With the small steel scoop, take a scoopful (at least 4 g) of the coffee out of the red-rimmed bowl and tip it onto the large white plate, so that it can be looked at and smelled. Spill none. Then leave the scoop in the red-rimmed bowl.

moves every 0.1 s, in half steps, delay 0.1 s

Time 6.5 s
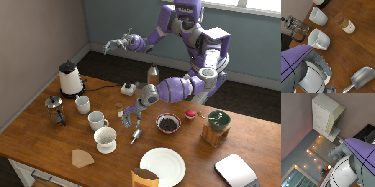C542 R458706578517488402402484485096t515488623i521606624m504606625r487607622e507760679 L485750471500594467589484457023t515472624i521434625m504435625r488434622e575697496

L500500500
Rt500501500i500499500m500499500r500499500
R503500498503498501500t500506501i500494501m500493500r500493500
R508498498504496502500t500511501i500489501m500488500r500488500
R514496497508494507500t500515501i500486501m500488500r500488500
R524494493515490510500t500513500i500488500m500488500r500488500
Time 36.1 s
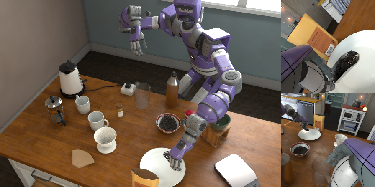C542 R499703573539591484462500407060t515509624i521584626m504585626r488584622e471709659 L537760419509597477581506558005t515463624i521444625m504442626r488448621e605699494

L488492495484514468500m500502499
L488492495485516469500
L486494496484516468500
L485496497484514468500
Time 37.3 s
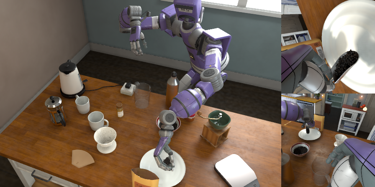C542 R499703573539591484462500407060t515509624i521584626m504585626r488584622e471709659 L528757416553557437585460534005t515463624i521444625m504442626r488448621e581696495

L479498507482514469500
L478494510482514469500
L477492513480514470500
L477492513480512470500e480518509
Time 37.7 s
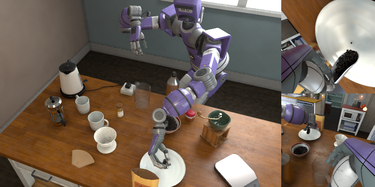C542 R499703573539591484463500407060t515509624i521584626m504585626r488584622e471709659 L524756417556535425577445532005t515463624i521444625m504442626r488448621e573697497

L480494514480512470500e479520507
L482498513480512470500e478514510
L480498514479514471500e477516508
L480500514480514472500e483522507
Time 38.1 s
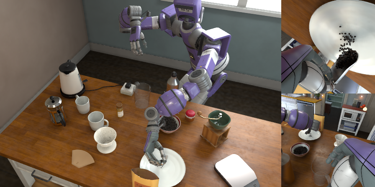C542 R499703573539591484463500407060t515509624i521584626m504585626r488584622e471709659 L520754420554510416566433534005t515463624i521444625m504442626r488448621e568700499

L481502515480514470500
L483504514480512470500
L483504514480512470500e483526510
L485504513482512473500
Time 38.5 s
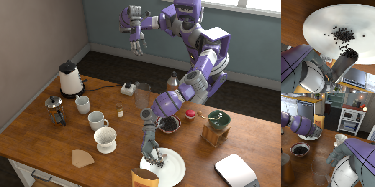C542 R499703573539591484463500407060t515509624i521584626m504585626r488584622e471709659 L515753422545486412554425539005t515463624i521444625m504442626r488448621e564704501

L492504509486508480500
L494504506491506489500
L498502504496502493500
L498500501499500498500
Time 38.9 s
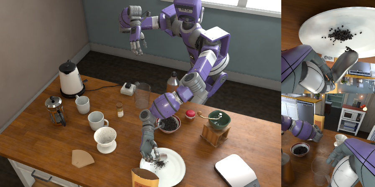C542 R499703573539591484462500407060t515509624i521584626m504585626r488584622e471709659 L513754424537473411546422543005t515463624i521444625m504442626r488448621e562708502

L500500500
hold
hold
hold
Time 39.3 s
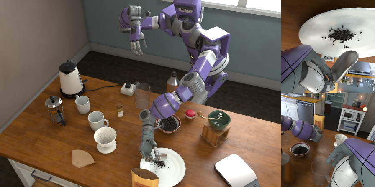C542 R499703573539591484462500407060t515509624i521584626m504585626r488584622e471709659 L513753424537472411546422543005t515463624i521444625m504442626r488448621e562708502

hold
hold
hold
hold
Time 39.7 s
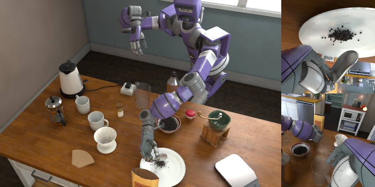C542 R499703573539591484463500407060t515509624i521584626m504585626r488584622e471709659 L513753424537473411546422543005t515463624i521444625m504442626r488448621e562708502

hold
L502496499504500502500
L504490495509500508500
L509480492516502516500
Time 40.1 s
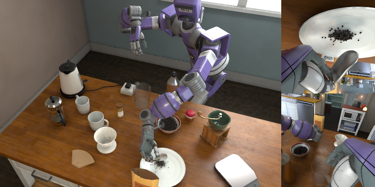C542 R499703573539591484463500407060t515509624i521584626m504585626r488584622e471709659 L513753424537475411547422541005t515463624i521444625m504442626r488448621e562708502

L512472489520502523500
L512470489525502527500
L513470490526500529500
L516472496525502527500
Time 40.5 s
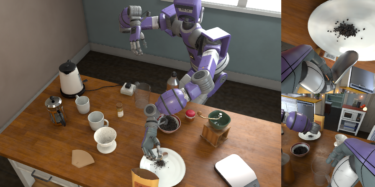C542 R499703573539591484463500407060t515509624i521584626m504585626r488584622e471709659 L516748422539497408561426528005t515463624i521444625m504442626r488448621e571701497

L517472502525502527500
L520472519522502531500
L522474538521504532500m500503499
L525476560519504533500
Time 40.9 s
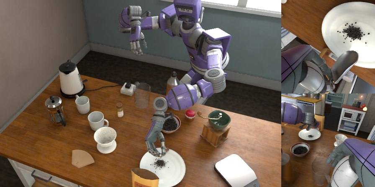C542 R499703573539591484463500407060t515509624i521584626m504585626r488584622e471709659 L519743425535521409577438515005t515463624i521444625m504442626r488448621e585696494

L527478572517504534500t502488496i499509497m500504498e586490497
L528484581514504533500t502486495i499510496
L528490585515504535500t502485494
L530500584515504535500t502484494i500511496m501504498
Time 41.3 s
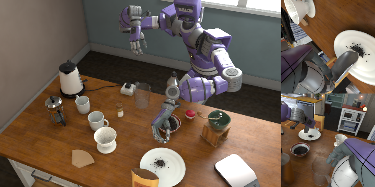C542 R499703573539591484463500407060t515509624i521584626m504585626r488584622e471709659 L524740441523540411591459505004t515463624i520444625m503443625r488448621e604695494

L529508583514504533500
L528516585515506535500
L528524585515506535500
L525530576514504529500
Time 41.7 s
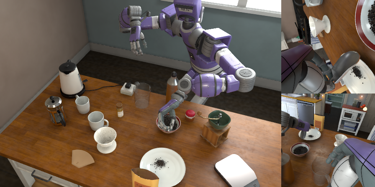C542 R499703573539591484463500407060t515509624i521584626m504585626r488584622e471709659 L530742460507554416599484498004t515462624i522444625m504442625r488448621e621698497

L519538565514502524500
L512548549511502515500
L508552535508502507500
L502550524508500502500
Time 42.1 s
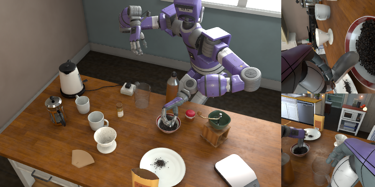C542 R499703573539591484463500407060t515509624i521584626m504585626r488584622e471709659 L533751473497561421600500496004t515462624i522444625m504442625r488448621e630700501

L500548516509500500500t501490497i499508497m500503499
L499538510509500500500
L500534509507500501500
L501524506504500500500t502489497
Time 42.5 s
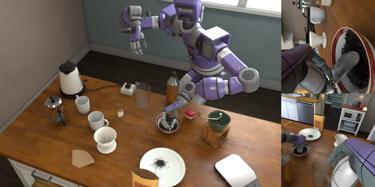C542 R499703573539591484463500407060t515509624i521584626m504585626r488584622e471709659 L533760476496566425600501496005t515463624i521444625m504442625r488448621e628701500

L499514503504500500500
hold
hold
hold
